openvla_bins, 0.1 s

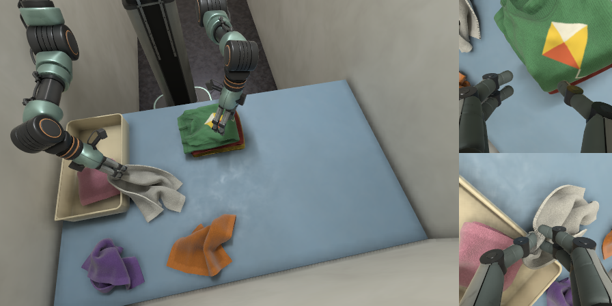R -354 51 688, 32 40 86, 82 34 -46, 0, tips 0 -5 145, 12 11 147, -12 12 146. L -15 -100 717, -18 59 79, 45 -66 60, 60, tips 0 39 146, 12 -38 147, -12 -38 147. Base. Camera 760, 0 -40 -92

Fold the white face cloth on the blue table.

128 128 128 129 131 128 0 128 128 128 128 128 128 128 128 128 128 128 128 128 128 128 121 128 128 128 128 128 128 128 128 128 128 128 128
